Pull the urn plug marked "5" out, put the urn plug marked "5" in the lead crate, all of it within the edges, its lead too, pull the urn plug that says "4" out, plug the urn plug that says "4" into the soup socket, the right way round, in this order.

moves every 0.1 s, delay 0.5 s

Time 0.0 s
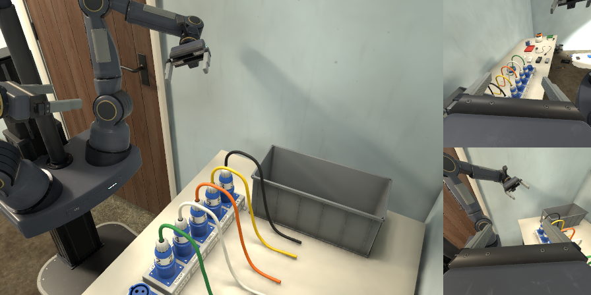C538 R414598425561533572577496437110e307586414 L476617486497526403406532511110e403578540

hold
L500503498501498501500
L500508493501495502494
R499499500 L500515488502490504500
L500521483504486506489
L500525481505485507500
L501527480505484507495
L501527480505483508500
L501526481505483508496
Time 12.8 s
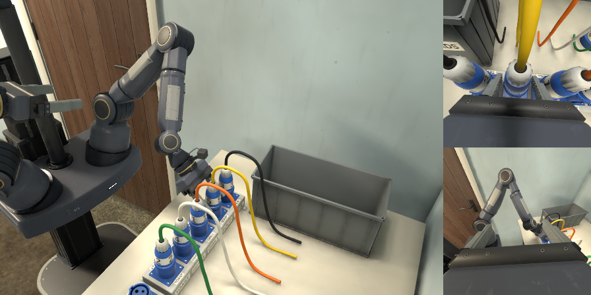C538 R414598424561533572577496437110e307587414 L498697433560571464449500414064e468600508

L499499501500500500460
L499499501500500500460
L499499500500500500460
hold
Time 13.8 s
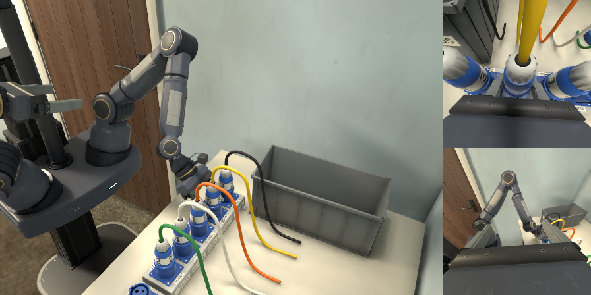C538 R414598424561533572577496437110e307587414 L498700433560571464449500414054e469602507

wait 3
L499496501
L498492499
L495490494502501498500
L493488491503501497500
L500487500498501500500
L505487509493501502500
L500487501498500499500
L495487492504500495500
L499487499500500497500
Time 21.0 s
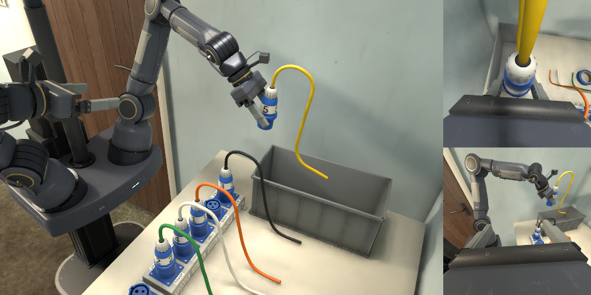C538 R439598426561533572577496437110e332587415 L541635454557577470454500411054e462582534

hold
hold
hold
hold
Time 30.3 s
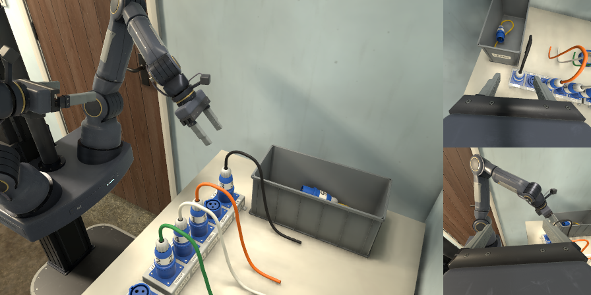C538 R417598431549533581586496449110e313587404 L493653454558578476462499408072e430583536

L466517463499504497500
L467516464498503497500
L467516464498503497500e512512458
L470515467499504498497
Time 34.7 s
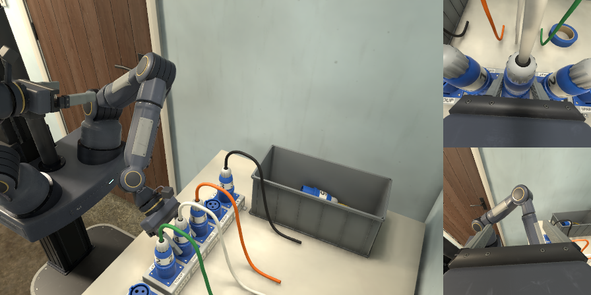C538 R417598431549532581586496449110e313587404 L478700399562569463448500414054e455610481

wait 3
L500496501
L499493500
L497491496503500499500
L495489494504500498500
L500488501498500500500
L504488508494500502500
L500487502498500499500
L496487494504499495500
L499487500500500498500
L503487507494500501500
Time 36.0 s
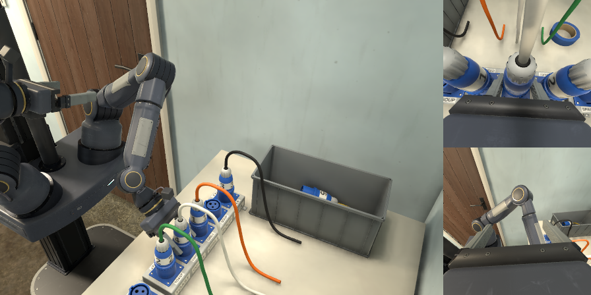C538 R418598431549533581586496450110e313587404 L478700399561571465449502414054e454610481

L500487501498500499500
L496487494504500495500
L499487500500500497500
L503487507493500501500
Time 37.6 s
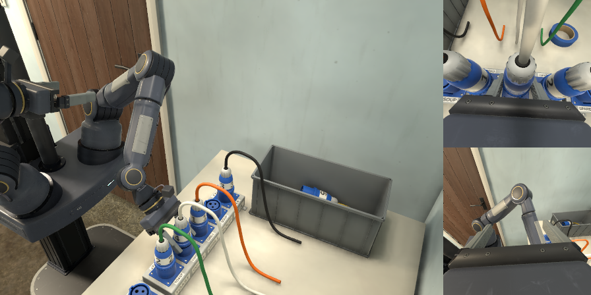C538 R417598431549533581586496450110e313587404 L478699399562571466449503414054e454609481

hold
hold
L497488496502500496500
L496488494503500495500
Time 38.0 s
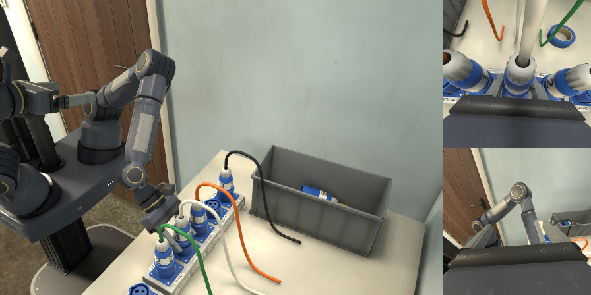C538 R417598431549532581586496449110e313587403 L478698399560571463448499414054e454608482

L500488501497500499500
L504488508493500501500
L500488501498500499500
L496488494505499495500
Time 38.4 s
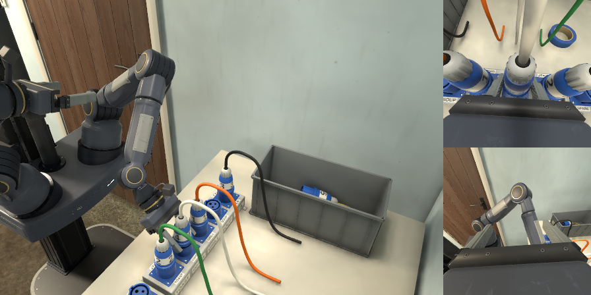C538 R417598431549532581586496449110e313587403 L477698399561571465448501414054e454609481

L499488500500500497500
L503488507493500501500
L500488501498500499500
L496488494505500495500
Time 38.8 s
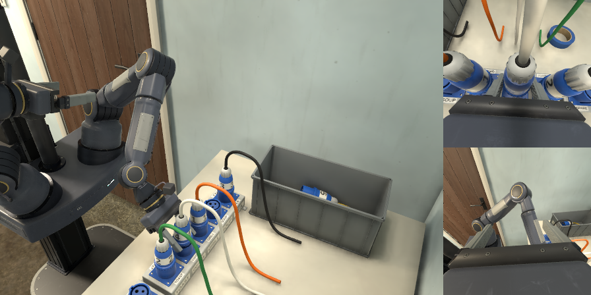C538 R417598430549532581586496449110e313587403 L478698399560571463448499414054e454608482

L499488500500500498500
L503488507493500502500
L500488501498500499500
L496494494505499495500
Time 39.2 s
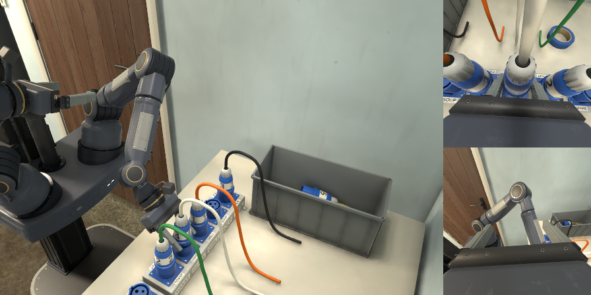C538 R417598430549532581586496449110e313587403 L478697399560571463448499414054e454608482

L499500500501500499500
L503501508493501504500
L502501507495500503500
L499502501503499499500
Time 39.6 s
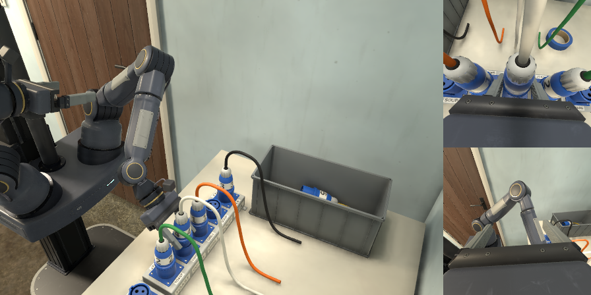C538 R417598431549532581586496449110e313587403 L478694399561570462449498414054e453606483

hold
L498502500502500499500
hold
hold
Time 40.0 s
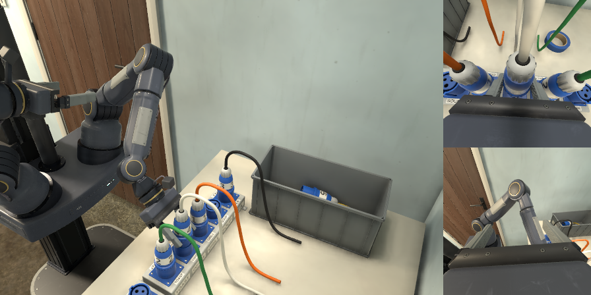C538 R417598431549532581586496449110e313587404 L478693399560569460448495415054e453606485

L499492501
L499479501
L500465501
L500455501500500500500
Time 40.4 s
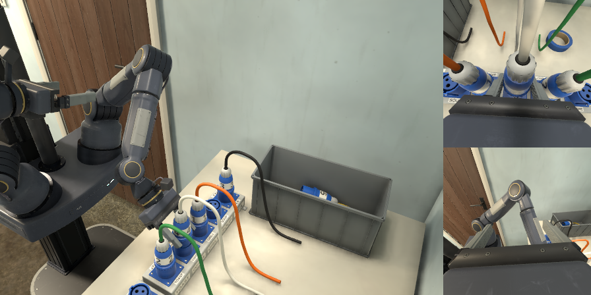C538 R417598431549532581586496449110e313587404 L478693399562570463449500414054e452606483

L501449501
L501446500
L501445500
L502446501
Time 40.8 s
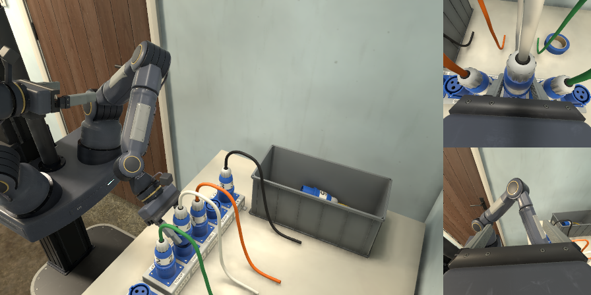C538 R417598431549532581586496449110e313587404 L478684399562569463449500414054e451602487

L504447504
L508451511499500499500
L516464525499500498500
L523480539499500498500
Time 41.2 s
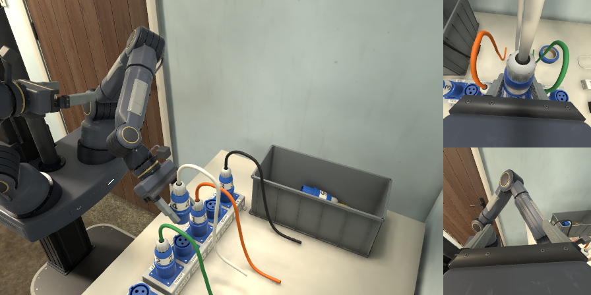C538 R417598431549532581586496449110e313587404 L479662399562570463449500414054e446595494

L527492547499500498500
L526498548498500497500
L525504547
L524511545499499497500
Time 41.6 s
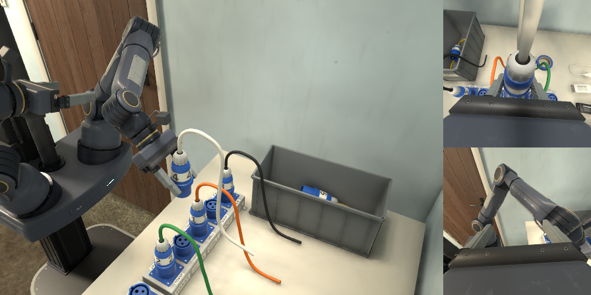C538 R417598431549532581586496449110e313587404 L483642403562569463448500414054e444590503

L515527531
L506543517
L500552507e515508493
L497553504e520511489
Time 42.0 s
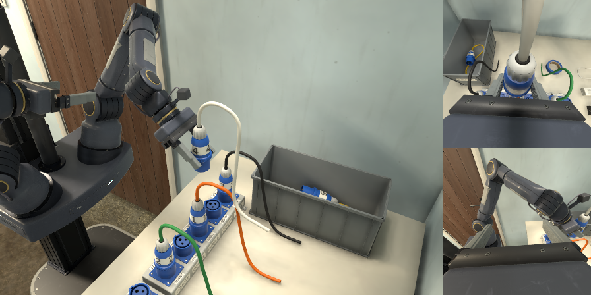C538 R417598431549532581586496449110e313587404 L495641423565566461448500414054e440586521

L495552503
L496549502
L497542502
L498534502
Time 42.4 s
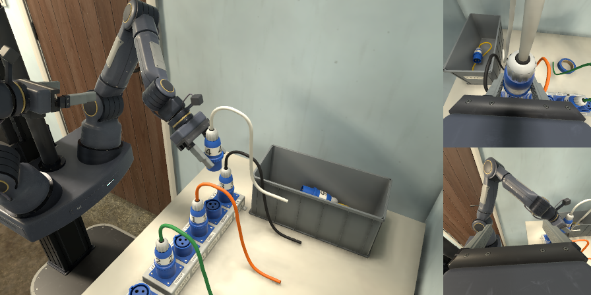C538 R417598431549532581586496449110e313587404 L499658432566565461449501414054e442587523

L498525501
L499519501
L499510501
hold
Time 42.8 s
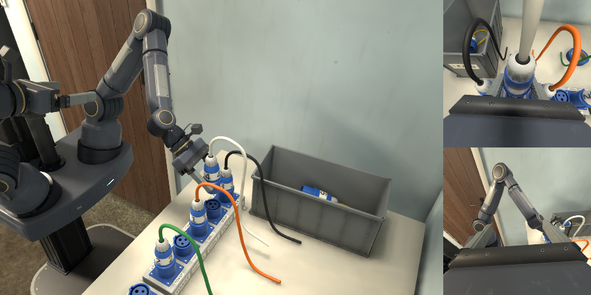C538 R417598431549533581586496449110e313587404 L498679433566565461449501414054e451594517

hold
hold
hold
L500501501
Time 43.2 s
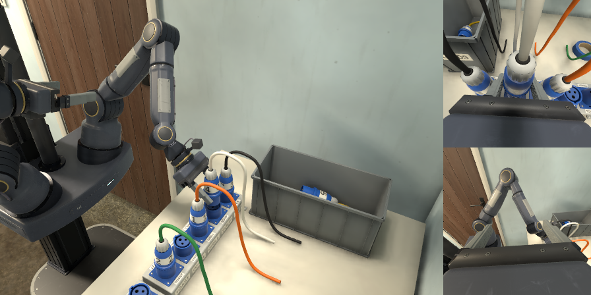C538 R417598431549533581586496449110e313587404 L498688433566565461449501414054e456598514

L499503501500501501500
L499504501501501502500
L499504501
L499503501
L499503501
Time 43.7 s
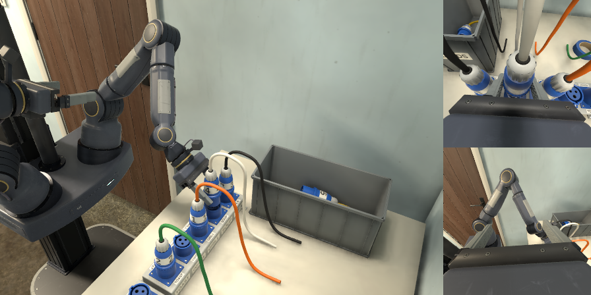C538 R417598431549532581586496449110e313587404 L498688433566565461449501414054e456598514

L499504501
L500505501
L499505501
L499506501
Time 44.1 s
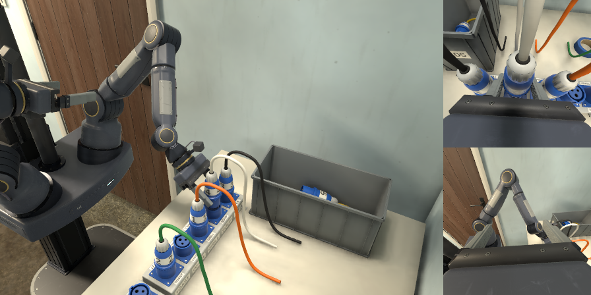C538 R417598431549533581586496449110e313587404 L497690433564566462448501414054e457599513

L499506501
L499505501
L499504501
L499505502
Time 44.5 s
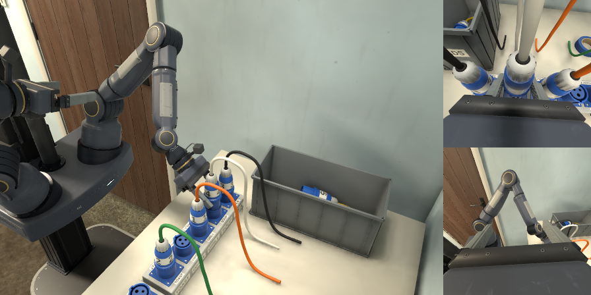C538 R417598431549532581586496449110e313587404 L498692433564566461448500415054e458600513

L499507502
hold
hold
L500499501500500500500
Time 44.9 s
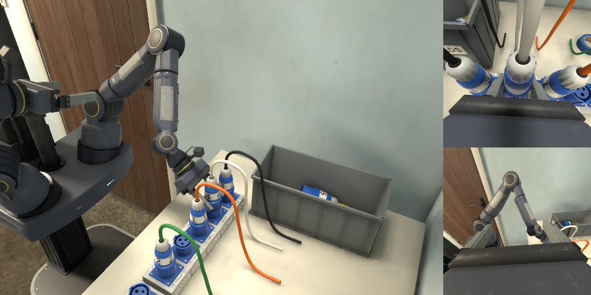C538 R417598431549533581586496449110e313587404 L498695433565566461448501414054e459602512

hold
hold
hold
hold
L499499501
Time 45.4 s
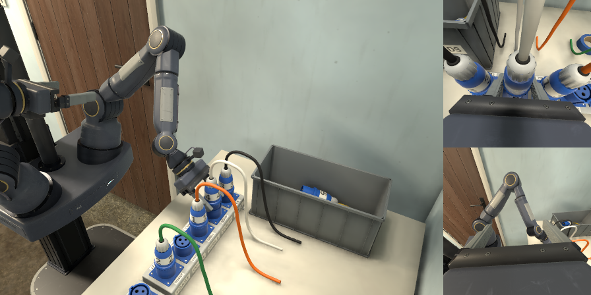C538 R417598431549532581586496449110e313587404 L498695433565565461448501414054e460602512

hold
hold
hold
L499499501500500500510
L499499501500500500508
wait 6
L500497501500500501500
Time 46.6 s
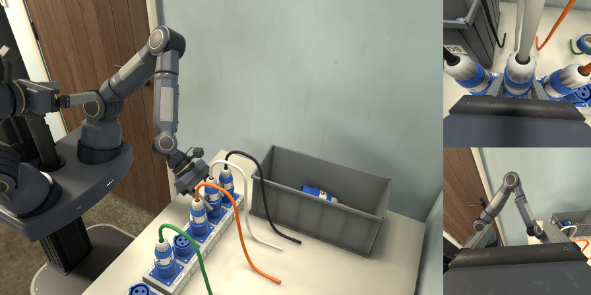C538 R417598431549532581586496449110e313587404 L498695433565565461448501414054e460602512

L500492501501499503500
L499486501502499503500
L498482501501500503500
L499484501501500502500
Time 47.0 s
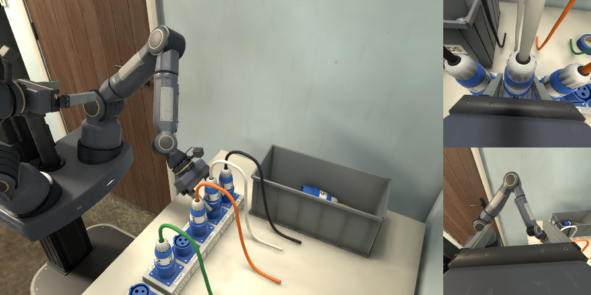C538 R417598431549532581586496449110e313587404 L497695433565565461448501414062e459602512

L500490501
hold
hold
L499500501500500500460
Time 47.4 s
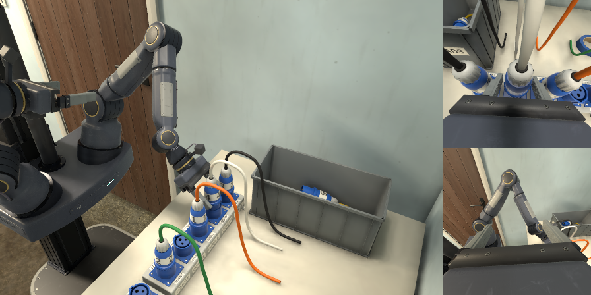C538 R417598431549532581586496449110e313587404 L497690433562569463449500414062e456598514

L499500501500500500460
L499500501500500500460
hold
L499499500500500500460
L500499501500500500490
L500501501500500500490
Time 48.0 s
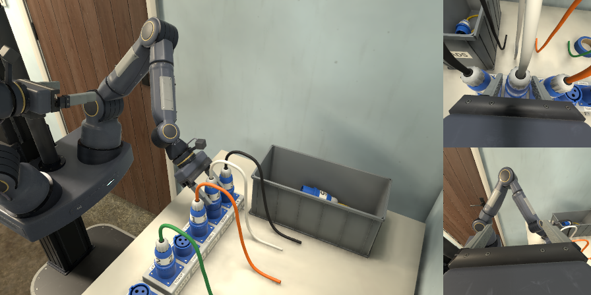C538 R417598431549533581586496449110e313587404 L497688433562570463449500414062e454597514

L500504501500500500490
L500508501
L500512501
L500515501
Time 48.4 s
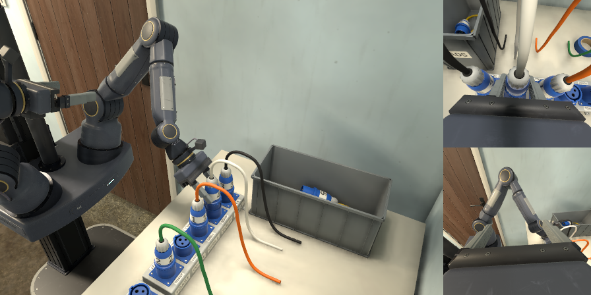C538 R417598431549532581586496449110e313587404 L497688433562570463449500414046e454597514

L500514501
L499517502
L500521502
L500524502
L499527502
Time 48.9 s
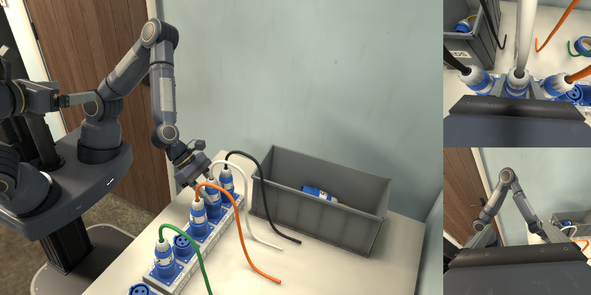C538 R417598431549532581586496449110e313586404 L497689433562569463449500414045e455598513

L499528502
L499529502
L499528502
L499526502
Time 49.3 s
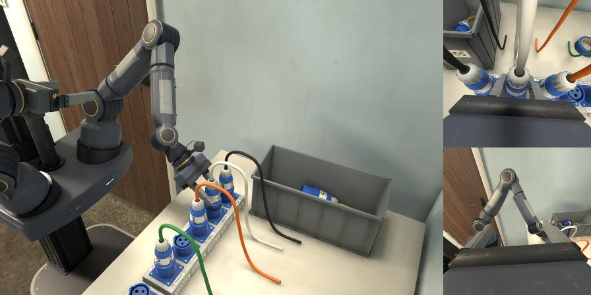C538 R417598431549532581586496449110e313586404 L497690433564567462449501414045e457599513

L499527502
hold
L499523502
L499514502
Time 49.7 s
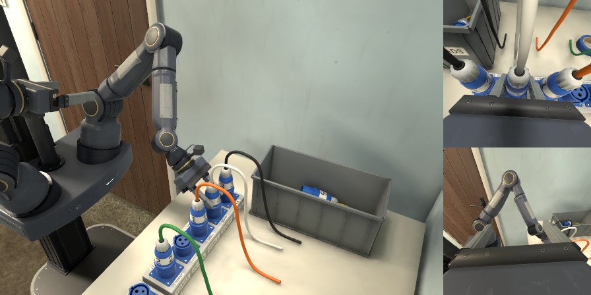C538 R417598431549532581586496449110e313586404 L498693433564566462449501414045e458601512

L499506502
L499500502
L499496502
L499495502
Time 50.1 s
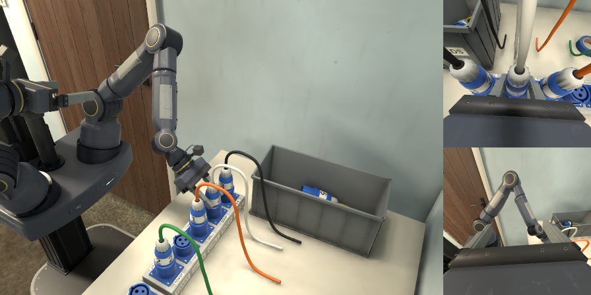C538 R416598431549532581586496449110e313587404 L498693433565566462449501414045e458601512

hold
hold
hold
hold
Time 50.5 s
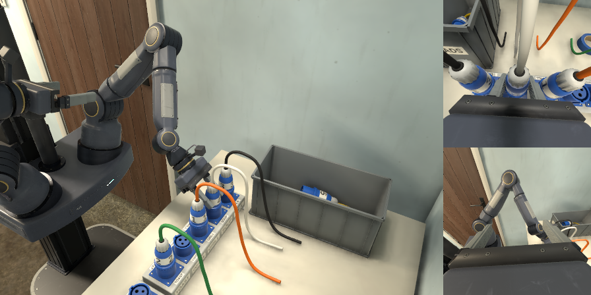C538 R417598431549532581586496449110e313587404 L498693433562569463449501414045e457599512

L499499501500500500500
hold
hold
hold
L499499501
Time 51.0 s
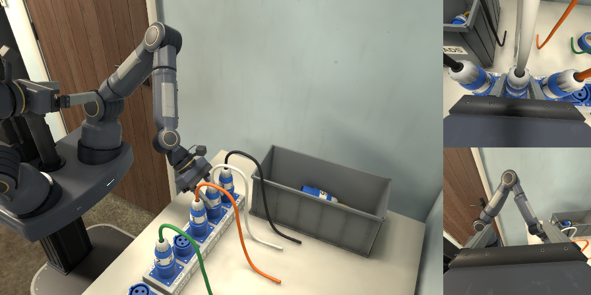C538 R417598431549532581586496449110e313587403 L498693433562570464449501414045e457599512

hold
hold
hold
L500499501500500500521
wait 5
L498499501
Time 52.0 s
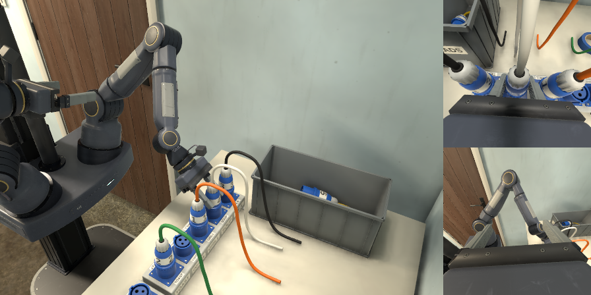C538 R417598431549532581586496449110e313587404 L498693433562570464449501414045e457599512

L491492505
L483484510
L477478514
L475477515
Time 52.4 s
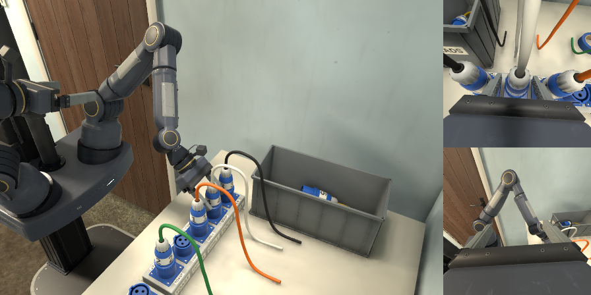C538 R417598431549533581586496449110e313587404 L498693433562570464449501414066e457599512

L474473516500500501500
L473469516501500502500
L473465515502500504500
L474463514503500505500
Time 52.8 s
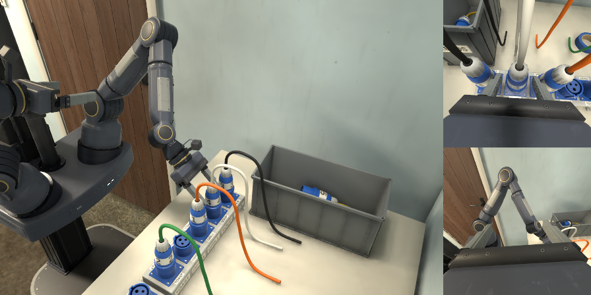C538 R417598431549532581586496449110e313587404 L492687436562570463449501414066e452594516

L480469512502500504500
L485477508501500503500
L492488505501500502500
hold
